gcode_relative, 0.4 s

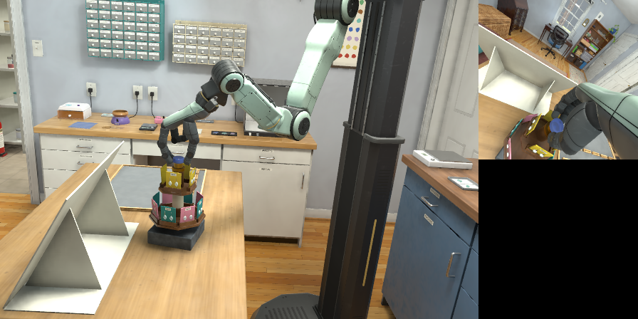R 591 256 247, 0 0 -100, 91 -41 0, 28, tips 19 31 149, 31 77 150, 8 78 150, -13 49 72. Base. Camera 639 1330 601, -19 -93 -31, -98 18 6

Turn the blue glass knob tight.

G91 G1 X-0.2 Y-0.2 Z-0.4 A-0.2 B0.3 C34.5 S37.7
M100 (thumb) 0.5 -2.9 0.0
M100 (index) 0.0 6.3 0.0
M100 (middle) 0.0 5.9 0.0
M100 (ring) 0.0 -0.6 6.3
